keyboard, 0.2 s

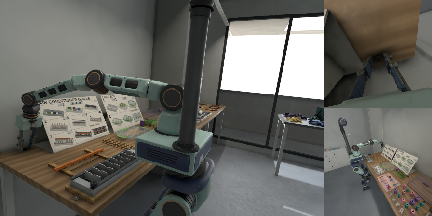R -693 424 909, -26 96 13, -47 -1 -88, 36. Base. Camera 1211, 1 17 98, 100 -8 0

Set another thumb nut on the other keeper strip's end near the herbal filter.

> x36
